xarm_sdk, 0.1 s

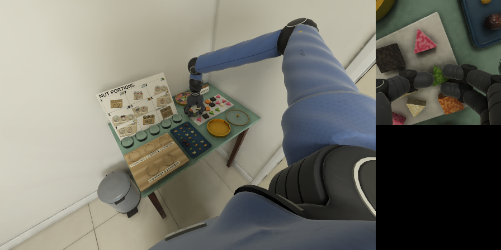R 770 -443 818, 0 0 -100, 32 95 0, 10, tips 0 -18 159, 15 14 160, -15 14 160. Base. Camera 127 -45 1540, 59 -32 -74, -47 -88 0
arm.set_servo_cartesian([769.7, -442.7, 818.2, -179.8, -0.2, 161.5])
arm.set_gripper_position(55)
arm.move_thumb(0.0, -18.0, 158.6)
arm.move_index(15.2, 14.5, 159.9)
arm.move_middle(-15.2, 14.4, 159.8)
base.move(0.0, 0.0, 0.0)

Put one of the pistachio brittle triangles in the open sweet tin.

arm.set_servo_cartesian([769.3, -442.7, 818.8, -179.8, -0.2, 161.5])
arm.set_gripper_position(10)
arm.move_thumb(0.0, -14.0, 158.6)
arm.move_index(15.2, 9.4, 159.9)
arm.move_middle(-15.2, 9.4, 159.9)
base.move(0.0, -0.1, 0.0)
